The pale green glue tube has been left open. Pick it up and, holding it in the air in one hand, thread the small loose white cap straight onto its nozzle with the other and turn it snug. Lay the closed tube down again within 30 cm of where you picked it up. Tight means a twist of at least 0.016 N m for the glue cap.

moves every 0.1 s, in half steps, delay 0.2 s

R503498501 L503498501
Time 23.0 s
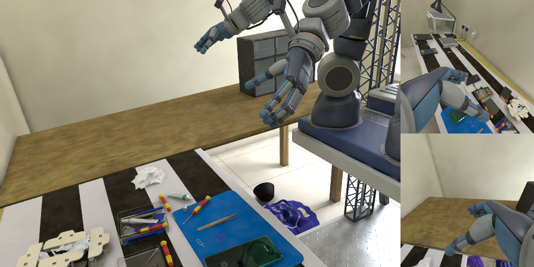C526 R496547502424563486483501598081t513490603i518589604m503590605r489590602e609483470 L519551381416554505489474596081t513510603i518411604m503411605r489410602e625482426

hold
Ri501500500r500491501
Rm501500500r500464495
Ri502500500m502500500r502446473
Rr502456456
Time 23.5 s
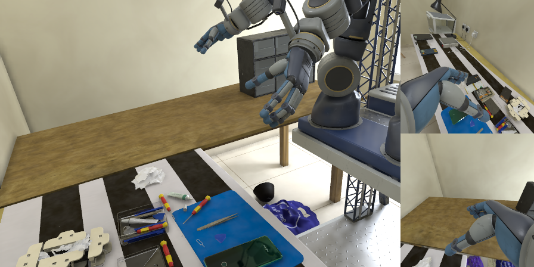C526 R496547503424564486483501598081t513490603i518589604m503590605r489584603e609483470 L519551381416554505489473596081t513510603i518411604m503411605r489410602e625482426

Rr502480460
hold
hold
Rr500500497
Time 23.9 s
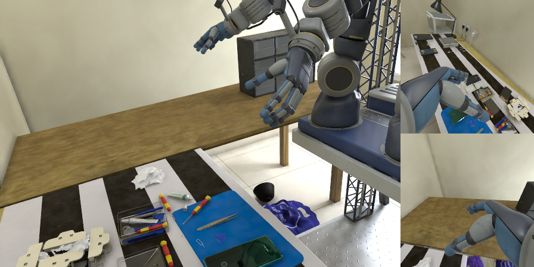C526 R496546503424563486483501598081t513490603i520589604m505590605r491533560e609483470 L519551381416554505489473596081t513510603i518411604m503411605r489410602e625482426

Rr500500499
Li501500500r500509501
Lm501500500r500536496
Li502500500m502500500r502554473
Lr502544457
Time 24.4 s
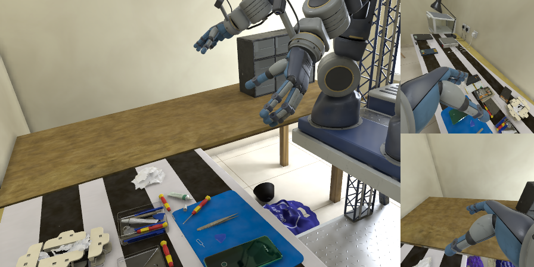C526 R496546503424563486483501598081t513489603i520589604m505590605r491534556e609483470 L519551381416554505489473596081t513510603i518411604m503411605r489416603e625482426

Lr502521462
Lr501504480
hold
Lr500500496
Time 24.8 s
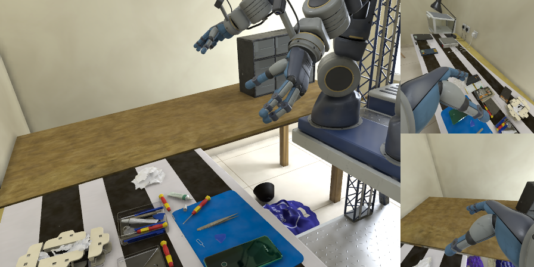C526 R496546503424563486483501598081t513489603i520589604m505590605r491534556e609483470 L519551381416554505489473596081t513510603i520411604m505411605r491467562e625482426

Lr500499497
Re502500516
Re503500529
Re503500529
Re501500525
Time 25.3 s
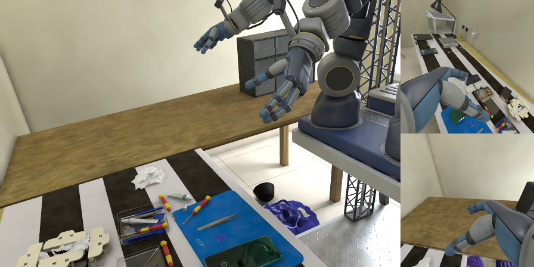C526 R496546503424563486483501599081t513489603i520589604m505590605r491534556e609483472 L519551381416554505489473596081t513511603i520411604m505411605r492466556e625482426

Re501500525
Re502500527
Re502502527
Re502502527
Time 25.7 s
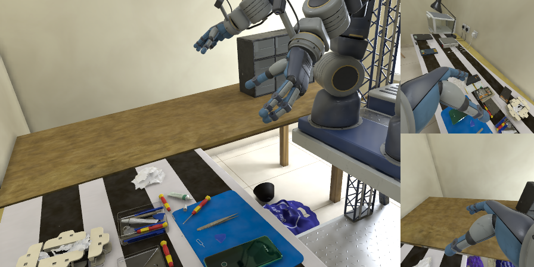C526 R496546503424563486483502598081t513489603i520589604m505590605r491534556e610483478 L519551381416554505489474596081t513511603i520411604m505411605r492466556e625482426

Re500502528
Re500502528
Re501504530
Re500504532
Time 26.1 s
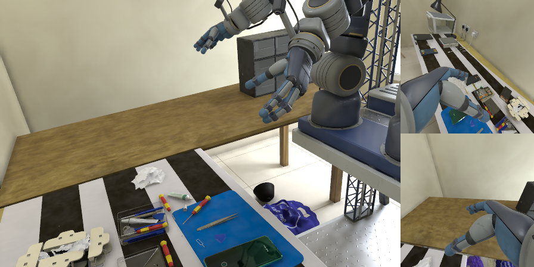C526 R496546503424563486483501598081t513489603i520589604m505590605r491534556e610483484 L519551381416554505489474596081t513511603i520411604m505411605r492466556e625482426

Re499504535
R502498499e499506535
Re498508538
Re497508540
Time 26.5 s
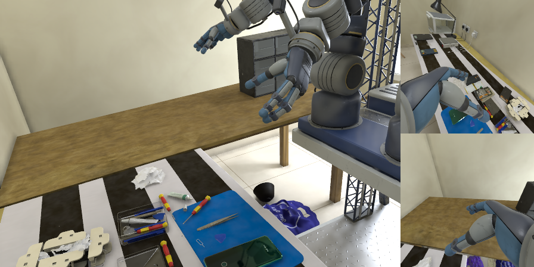C526 R496546503424563486483501598081t513489603i520589604m505590605r491534556e610484490 L519551381416554505489474596081t513511603i520411604m505411605r492466556e625482426

Re496508543
Re494512545
Re494514550
Re491516553
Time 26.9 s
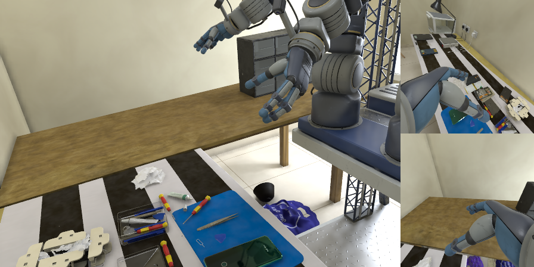C526 R496546502424563486483501598081t513489603i520589604m505590605r491534556e610485499 L519551381416554505489474596081t513511603i520411604m505411605r492466556e625482426

Re488520556
Re485524560
Re484526562
Rt500504501i500495501m500495500e481528561 Lt500496501i500505501m500505500
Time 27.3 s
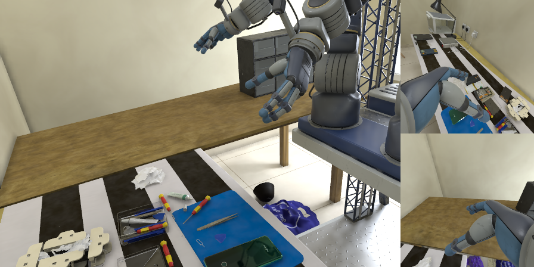C526 R496546502424563486483501598081t513489603i520589604m505590605r491534556e608489510 L519551381416554505489473596081t513511603i520411604m505411605r492466556e625482426

R500504496501496497500t500512501i500485501m500488500 L500502500497504499500t500488501i500515501m500512500
R496512489501490493500t500511501m500488500e488508518 L498506501497510497500t500489501m500512500
R492522480503480486500t500513500i500489500m500488500e483504511 L494512502491518493500t500487500i500511500m500512500
R487534468504470479500t500511500i500489500m500488500e478504509 L491516506487526490500t500489500i500511500m500512500
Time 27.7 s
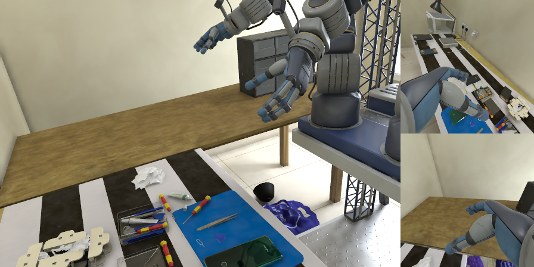C526 R496547502425564485481501598077t513494604i520582606m505584605r491534556e605494522 L519551382416554506490474596077t513506604i520418606m505416605r492466556e625482426

R484544459507460475500t500512500i500488500m500488500e469504508 L490522506484536487500t500488500i500512500m500512500
R481552454509454475500t500512500i500490500m500488500e460506512 L488526507481540486500t500487500i500511500m500512500
R481552454508452477500t500508499i500498499m500497499r500500499e455510518 L488526507481540486500t500489500i500505500m500511500
R482550455506452483500t500501500i500498500m500497500r501500500e454514520 L486524508482540488500t500491500i500506500m500505500
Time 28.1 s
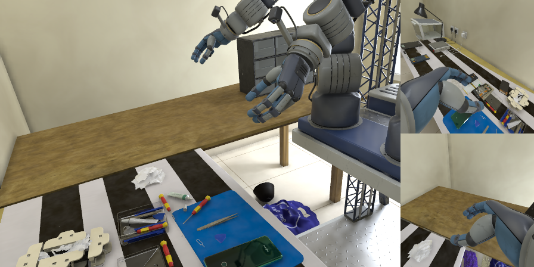C526 R493555495439575473462502592046t513509605i520567606m505569605r491534556e600495524 L517555383422561516507483598046t513491605i520433606m505431605r492466556e623482423

R484546459504456488500t500500499i500498500e457516522 L488522507483536490500t500497500m500504500
R485540463504462494500t501511498i499492499m500493499r500500499e459518521 L490520508484530491500t500500499i500502500
R489536466505466496500t500501500i500499500m500499500r499500500e461520520 L490518508486528493500t500494499i500504499m500505499r500500499
R489536468506466498500t500510499i500495499m500495499r500500499 L490516506487528494500t500498500i500501500m500501500
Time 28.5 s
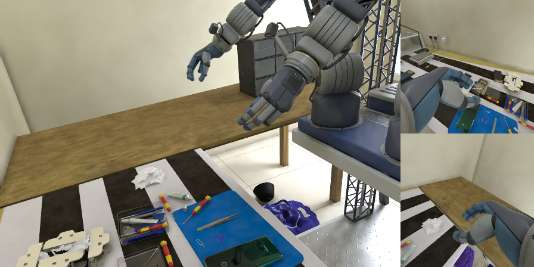C526 R490566485462583460433505574035t513515604i520562605m505563605r492534555e590497527 L514561384435571528533494594027t513480605i520442606m505441605r492466556e618482416

R489536468504466500500t499497501i501503500m500501500r500500501 L491518506487526494500t500494499i500503499m500502499r500500498
R489536468505468502500 L492518507485526495500t500502500i500499500m500499500r500500501
R489536468505466502500m500502501 L490518508485526495500m500499500r500500501
R486544458507458506500e444544531 L488524509483532496500t500503501r500500501
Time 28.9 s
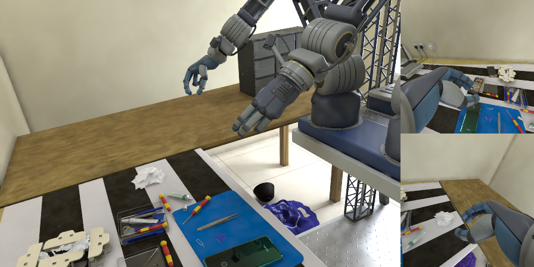C526 R487575478474585455416503555023t513522604i520557605m505559605r492534555e581502531 L512565386445577532551501586021t513477604i520444605m505444605r492466555e614482412

R482556449511452511500e427562538 L486532512481540495500
R482562445513448516500e422572536 L483536516476544494500
R482562445514448518500e421576529 L481538516475544497500
R482562445517450521500e422578520 L481542516475544497500
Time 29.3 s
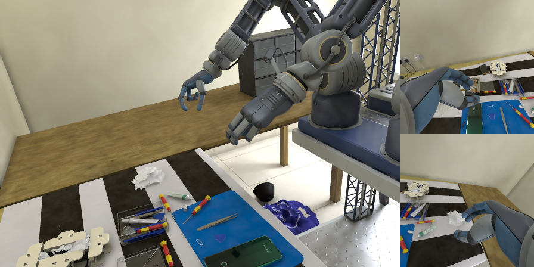C526 R484585469484587454404497527030t512518604i520561605m505561605r492534556e569511537 L510571388456583534570508571024t513479604i520443605m505443605r492466556e608483408

R484562444520452522500e424576509 L481546516475544497500
R485562446522454523500 L478552520474542500500
R486562449523454525500 L474558521473540502500
R487562451526454526500 L473564524471536503500
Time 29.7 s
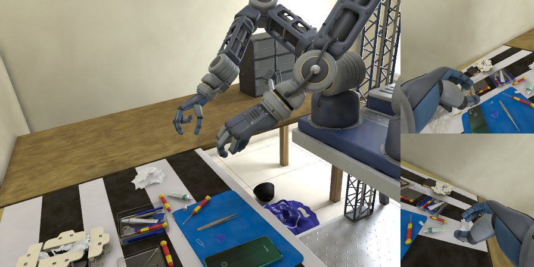C526 R480599457488591460402482488030t512518604i520561605m505561605r492534556e552527541 L505581391469590530589516542024t513479605i520443605m505443605r492466556e598486401

R488562453527456526500 L473572524470532506500
R489564455529458525500 L474580526470524506500e411542520
R490564459530460522500 L474584526471516507500
R492558464528462521500 L477578524473510509500
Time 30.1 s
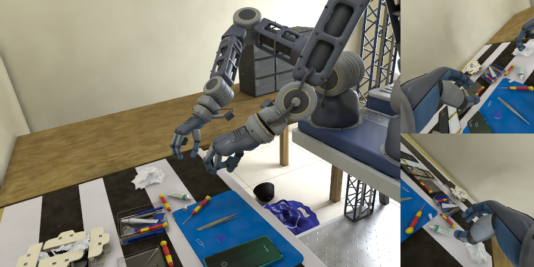C526 R477613446482595473417470452030t512518604i520561605m505561605r492534556e538539537 L499595396474595518596524512024t513479605i520443605m505443605r492466556e583492398

R494550470524468518500e461528468 L483568516477504507500
R496538480518478512500e473522476 L489550511483502505500
R497522488512486508500e483512483 L494532507489500504500
R501508493506492504500e492504490 L497514503494498502500
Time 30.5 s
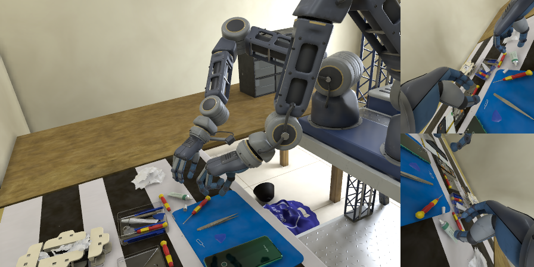C526 R474626439473595486439472426030t512518604i520561605m505561605r492534556e528545529 L494612400470595502595530499024t513479605i520443605m505443605r492466556e565502405

Re496502495 L501502502
hold
R501498502
hold
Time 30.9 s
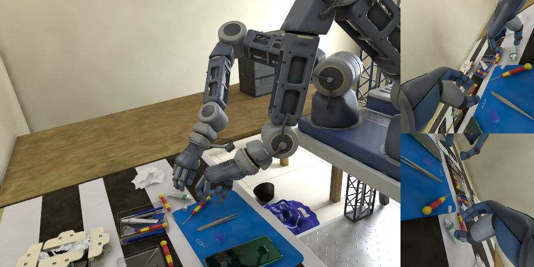C526 R474630437470595490446474420030t512518604i520561605m505561605r492534556e526546527 L493617401469595497595531497024t513479605i520443605m505443605r492466556e561506408

hold
R503496501
L503496501
hold
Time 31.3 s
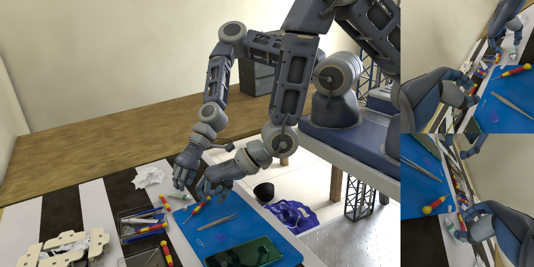C526 R474630437470595489446474420030t512518604i520561605m505561605r492534556e526546527 L493617401469595497595531497024t513479605i520443605m505443605r492466556e561505408

hold
hold
R499500498502500495500
R497502499502500488500
R495502498502500484500
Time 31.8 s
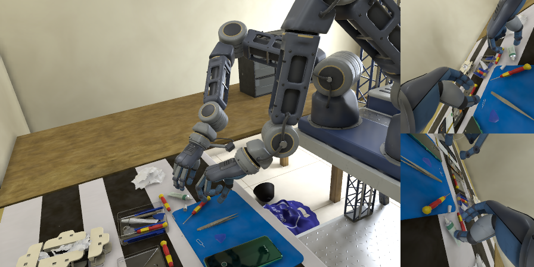C526 R474629437470595489446474420030t512518604i520561605m505561605r492534556e526546527 L493617401469595497595531498024t513479605i520443605m505443605r492466556e561505408

R495502498504498483500
R493502499504498483500e493464460
R494504500503500481500e492486475
R494506500502500484500e492506490
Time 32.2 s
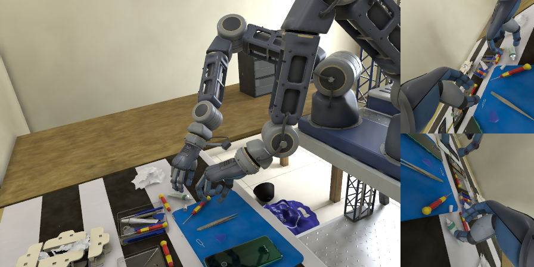C526 R473631437480598491444482419030t512518604i520561605m505561605r492534556e524539520 L493617401469595497595531498024t513479605i520443605m505443605r492466556e561505408

R495506498502500484500e491518499
R495506498502500484500e492522501
R495508498502500484500e491528504
R497508497502498484500e489534504
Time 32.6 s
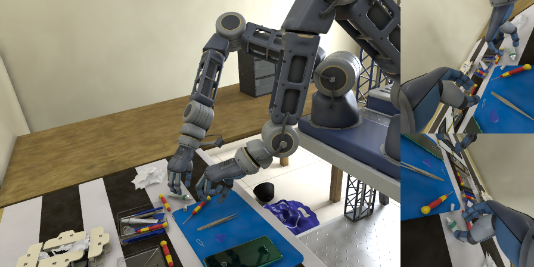C526 R471632437492600494442490419030t512518604i520561605m505561605r492534556e523539517 L493617401469595497595531498024t513479605i520443605m505443605r492466556e561505408

R499514496501498487500
R499518498502498488500
R502516499
R502510499
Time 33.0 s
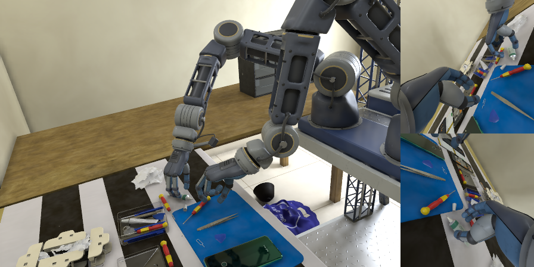C526 R471635436504600495442498418030t512518604i520561605m505561605r492534556e521545518 L493617401469595497595531498024t513479605i520443605m505443605r492466556e561505408

R502504499500500500500
hold
hold
hold
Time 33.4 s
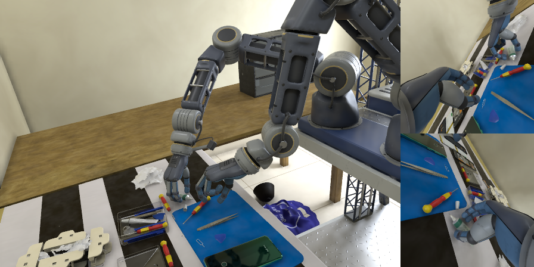C526 R471637436507600496443500418030t512518604i520561605m505561605r492534556e519549519 L493617401469595497595531498024t513479605i520443605m505443605r492466556e561505408

R502500499
R504504500
R504506500e500512504
R502506499
R502506499
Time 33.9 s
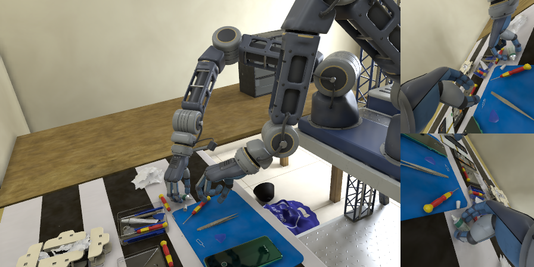C526 R471638436507600496443500418030t512518604i520561605m505561605r492534556e519549518 L493617401469595497595531498024t513479605i520443605m505443605r492466556e561505408

R503508501
R503510501
R502498499500500500500m500502501
R503498501
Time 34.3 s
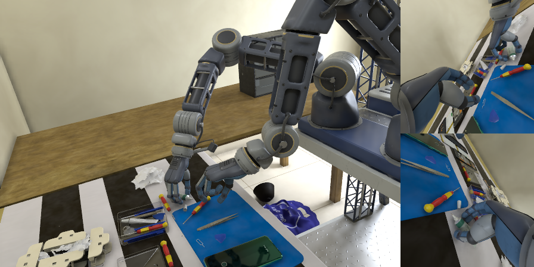C526 R471639436506600495443500418030t512518604i520561605m505560604r492534556e519551519 L493617401469595497595531498024t513479605i520443605m505443605r492466556e561505408

hold
Rm500502501
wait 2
Rt500503500i500498501m500498501
R503500501501500497500t500505500i500496500m500496500
Ri500496500m500495500
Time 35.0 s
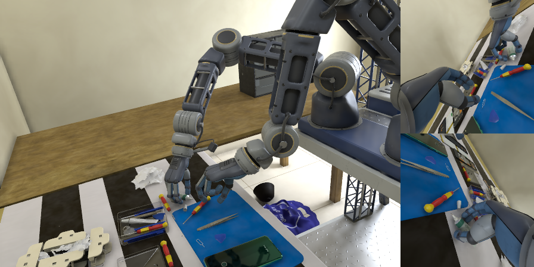C526 R471639436506600495443500418030t512518604i520561605m505561605r492534556e519551519 L493617401469595497595531498024t513479605i520443605m505443605r492466556e561505408

Rt500504500i500495500m500495500
Rt500504500i500496500m500495500
Ri500496500m500495500
Rt500504500i500495500m500495500
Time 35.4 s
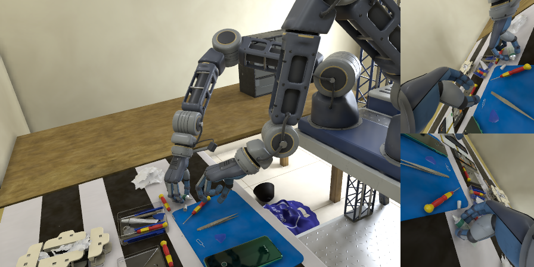C526 R471639436507600495443500418020t512523604i520556605m505556605r492534556e519551519 L493617401469595497595531498024t513479605i520443605m505443605r492466556e561505408

Rt500499500i500495500m500501500
Rt500502500i499500500m500499500
Rt501507498i499499499m500497499r500500499
Rt501512497i499497499m500495499r500500497
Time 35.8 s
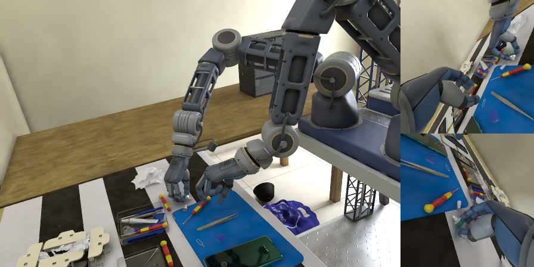C526 R471639436507600495443500418017t512523605i521552606m505553605r492534556e519551519 L493617401469595497595531498024t513479605i520443605m505443605r492466556e561505408

Rt501512496i499495498m500495498
R503502501i499494498m500494498
Rt501511497r500500498
Rr500500498
